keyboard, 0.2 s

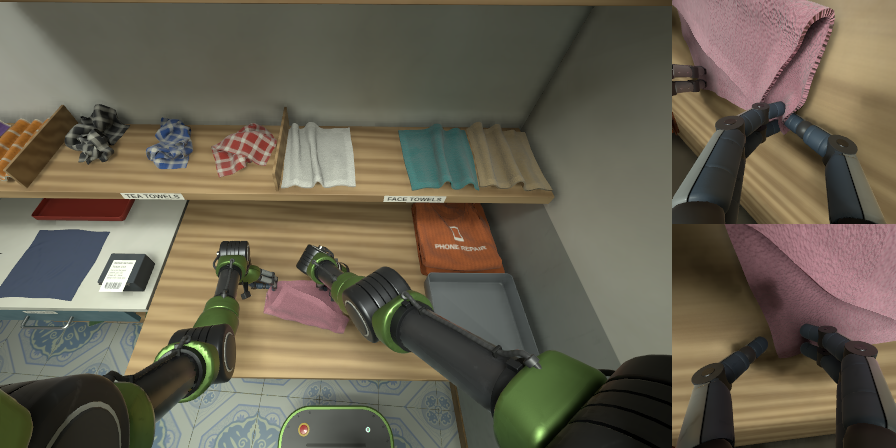R -10 982 440, -8 99 13, -100 -7 -3, 35, tips 0 -27 146, 12 26 147, -12 25 147. L -221 980 437, 54 84 4, -83 55 -7, 0, tips 0 8 144, 12 -6 146, -12 -9 147. Base. Head 0 54. Camera 1002, 0 82 58, 100 0 0

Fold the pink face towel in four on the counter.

R> a2 x10 thumb 0 6 0 index 0 -5 0 middle 0 -5 0
